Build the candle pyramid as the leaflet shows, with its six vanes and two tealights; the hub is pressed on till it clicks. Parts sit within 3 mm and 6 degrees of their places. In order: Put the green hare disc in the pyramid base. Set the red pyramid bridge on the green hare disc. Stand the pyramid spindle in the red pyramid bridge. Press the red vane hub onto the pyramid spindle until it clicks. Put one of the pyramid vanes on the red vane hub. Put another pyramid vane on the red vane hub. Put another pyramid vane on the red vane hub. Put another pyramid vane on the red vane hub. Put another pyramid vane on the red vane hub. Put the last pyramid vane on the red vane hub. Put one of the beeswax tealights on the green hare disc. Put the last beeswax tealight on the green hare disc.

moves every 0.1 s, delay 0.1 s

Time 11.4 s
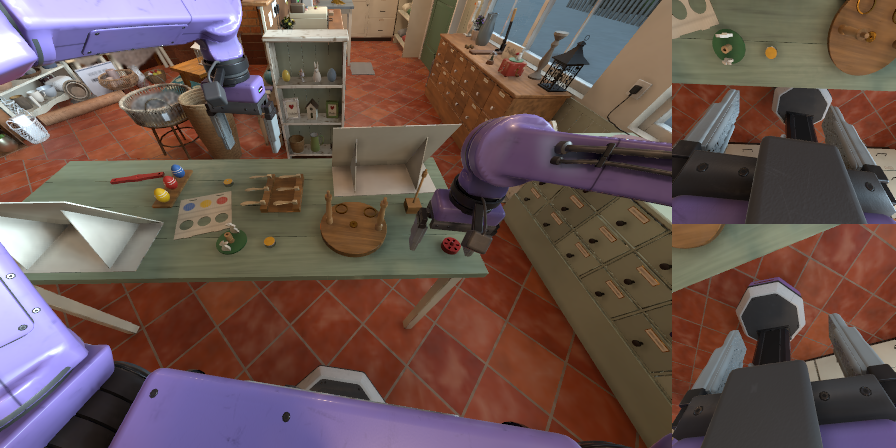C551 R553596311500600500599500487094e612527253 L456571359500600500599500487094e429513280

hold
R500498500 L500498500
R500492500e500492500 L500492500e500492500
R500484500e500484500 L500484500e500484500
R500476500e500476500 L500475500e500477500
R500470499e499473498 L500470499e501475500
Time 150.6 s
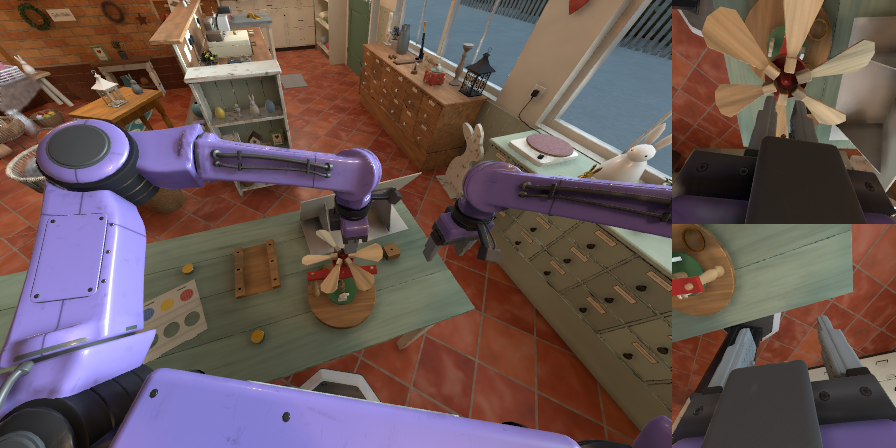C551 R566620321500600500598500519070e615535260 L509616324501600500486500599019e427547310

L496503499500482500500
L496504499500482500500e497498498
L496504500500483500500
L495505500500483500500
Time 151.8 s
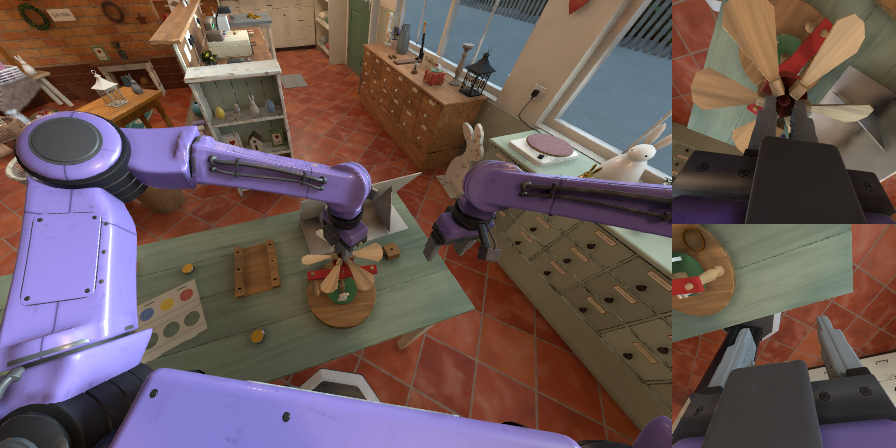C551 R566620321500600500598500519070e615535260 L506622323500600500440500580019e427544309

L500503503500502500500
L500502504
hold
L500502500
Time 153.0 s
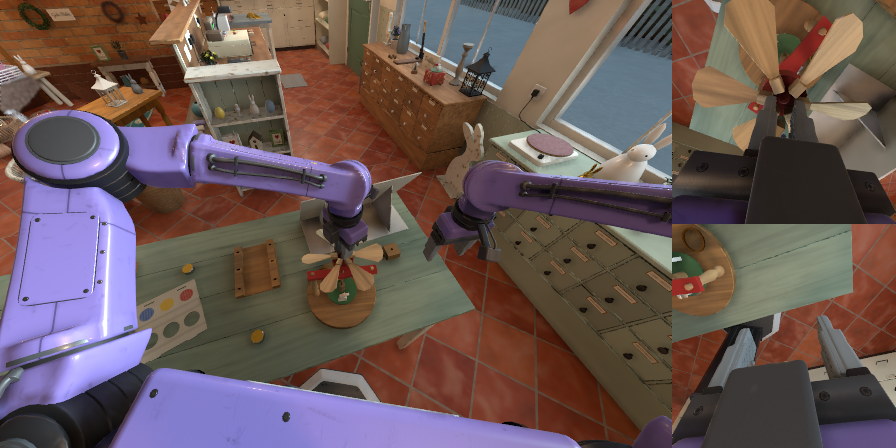C551 R566620321500600500598500519070e615535260 L506620323500600500441500581019e426543308

hold
hold
L500500500
hold
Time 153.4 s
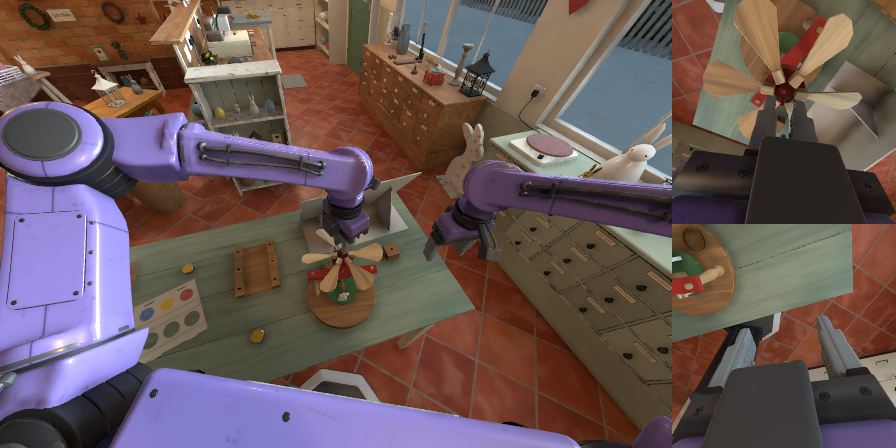C551 R566620321500600500598500519070e615535260 L506615324500600500441500581019e426540307

L498498500500499500539e497502501
L487493502502493498500
L473489505504484496500
L454492510507474494500
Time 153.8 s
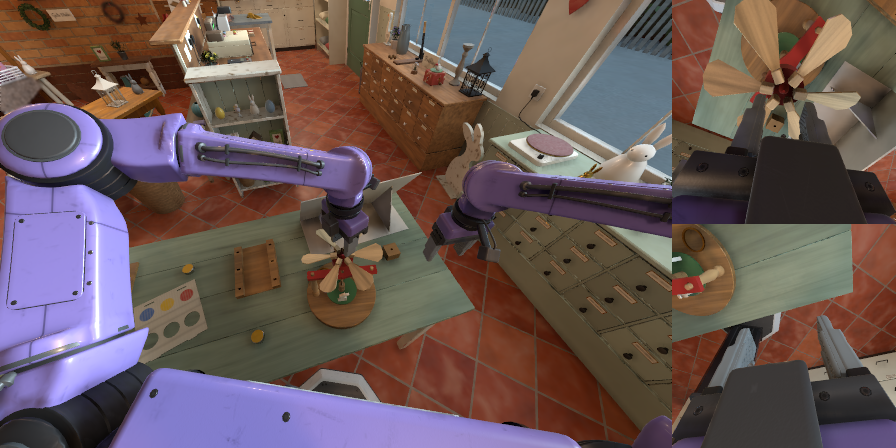C551 R566620321500600500598500519070e615535260 L505614324501600500439500579055e424541306

L441500513509466492500
L433508514511462492500e435509466
L430513515512461494500e438516463
L429517515513461496500e446521463
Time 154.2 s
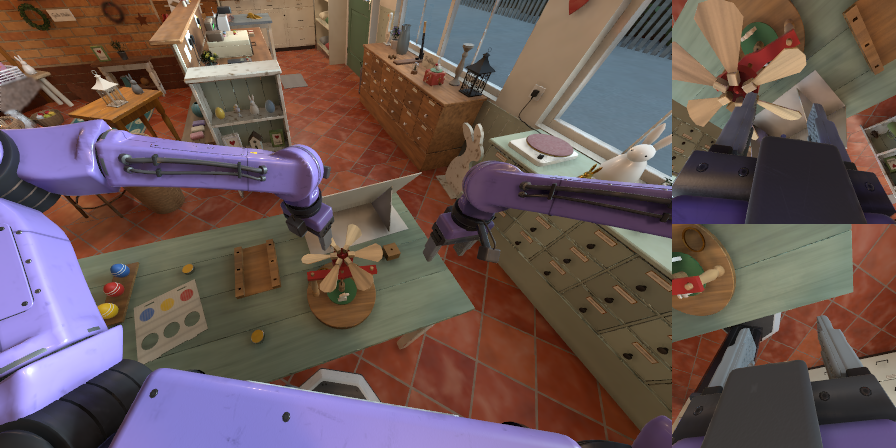C551 R566620321500600500598500519070e616536260 L483614329508599515411500546058e398542293

L430519515513460497500e452523462
L430521515514460499500e459526465
L428522514514461501500e465530467
L427523514514461503500e471532471
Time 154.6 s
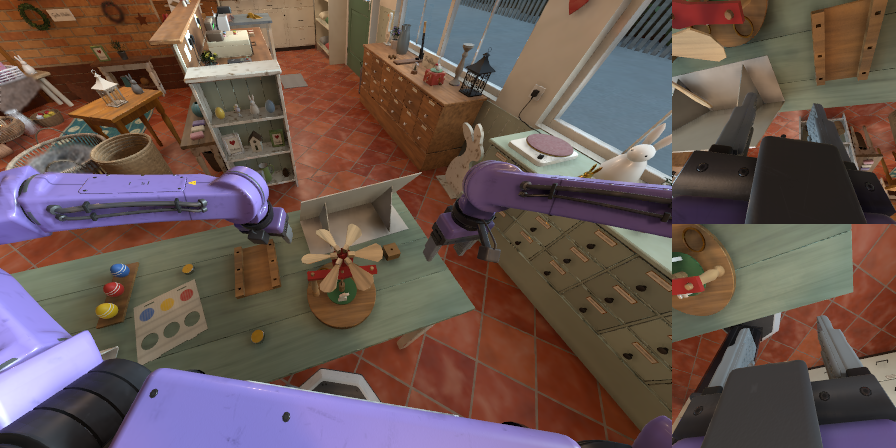C551 R566620321500600500598500519070e615535260 L457621334500594533400501498058e382552280

L427524513513461505500e476533475
L427525513513461507500e483529481
L427526512512462508500e489524486
L427527511511462509500
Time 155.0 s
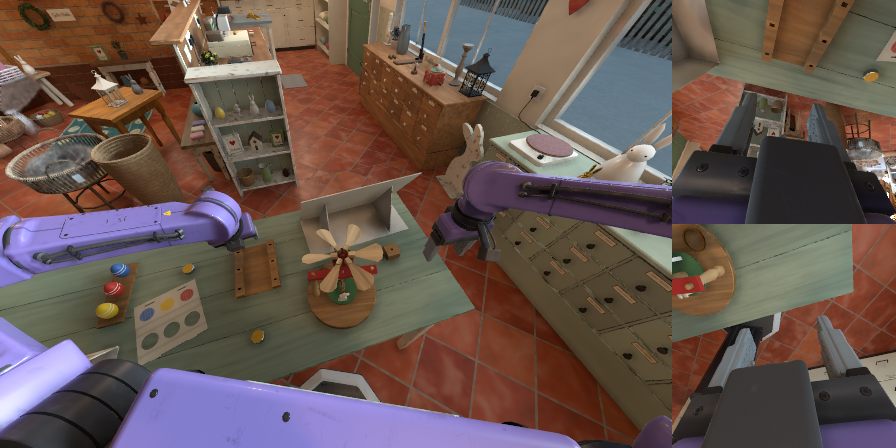C551 R566620321500600500598500519070e616535260 L435628339481589542410501457058e376561273

L427528510510462510500
L427529508509462512500
L428530508507463513500
L430532507506464513500e516490530
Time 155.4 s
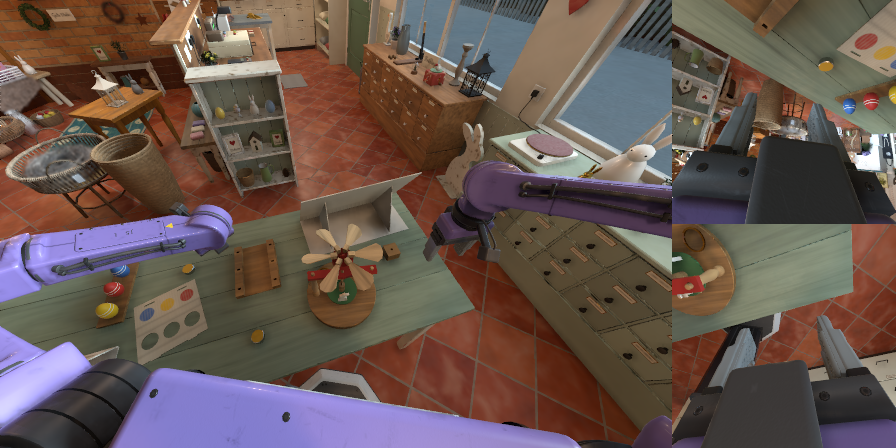C551 R566620321500600500598500519070e615535260 L409639342453580537439500421058e374565272

L432533506505465513500e520494535
L434536505504465513500e525500541
L437538504502467513500e530507545
L445543503501470512500e533519546
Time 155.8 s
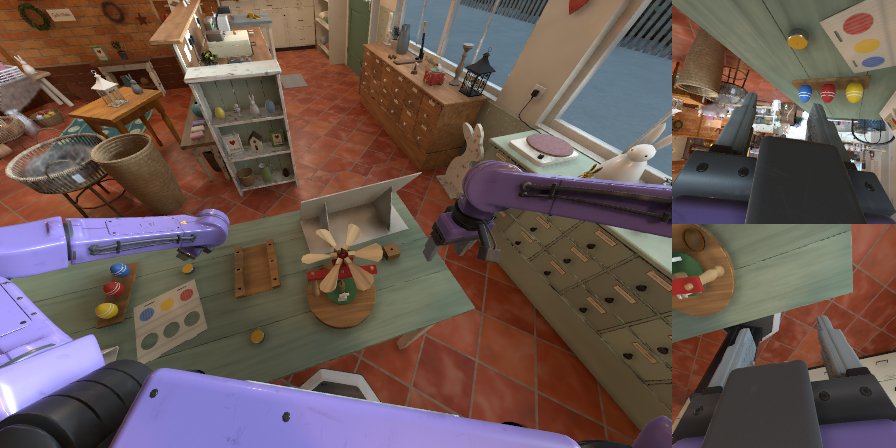C551 R566620321500600500598500519070e615535260 L384651344429569515479500402058e381562283

L454545503500475510500
L470544502500483506500
L483538502500491503500
L494524501
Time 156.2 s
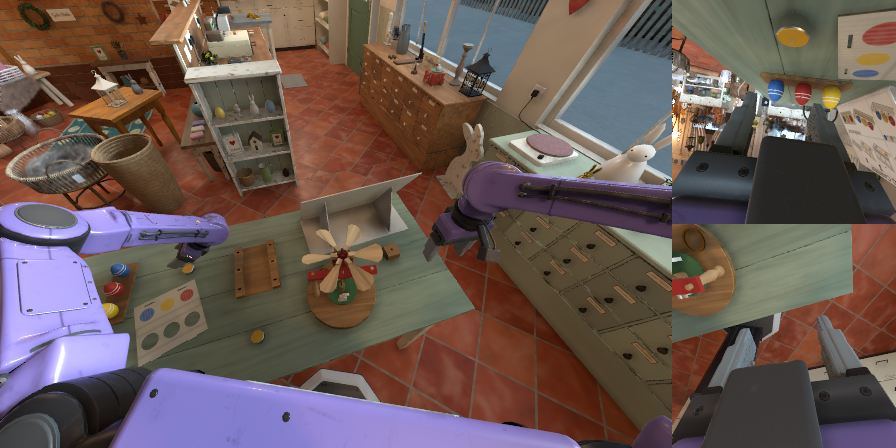C551 R566620321500600500598500519070e615535260 L366667345420559490512499401058e392571298

L499511500501499500500
L501502500501500500500
hold
hold
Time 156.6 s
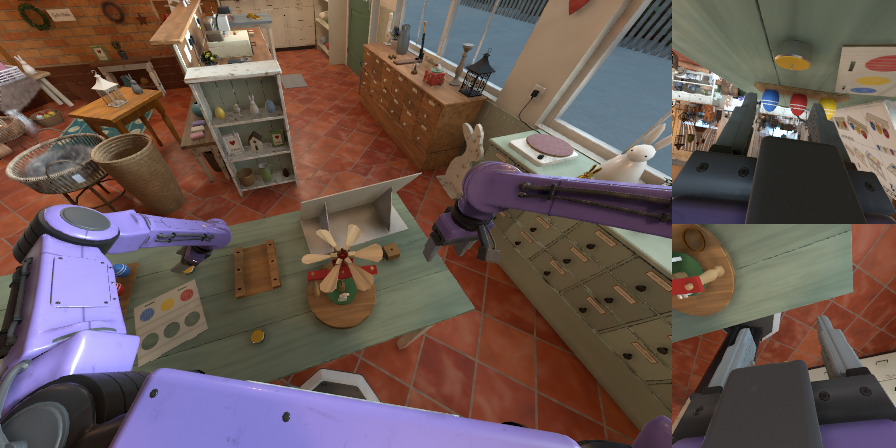C551 R566620321500600500598500519070e615536260 L365673345420559487516500401058e396575301

L501509501
L501518500
L501523500e509517506
L501521500e507517504
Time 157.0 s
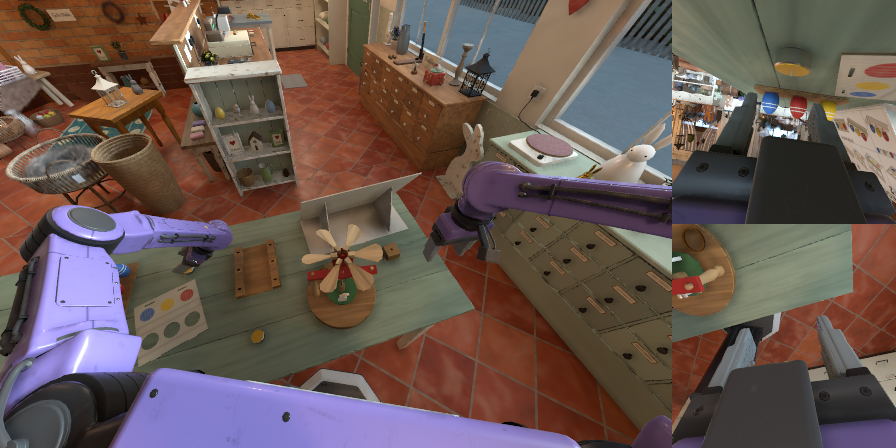C551 R566620321500600500598500519070e615535260 L365676345420559487516500401058e397577302

L501518500
L500514499
L500509499
hold
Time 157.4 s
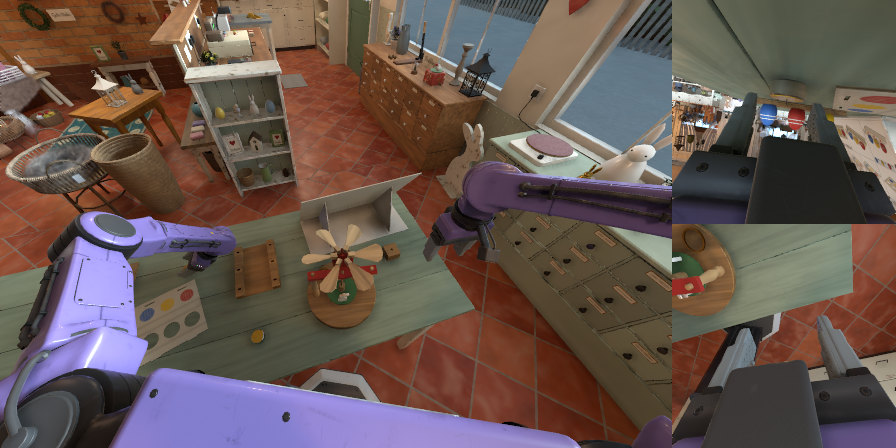C551 R566620321500600500598500519070e615536260 L365684345420559487516500401058e400583304

hold
L501500500500500500474
hold
hold
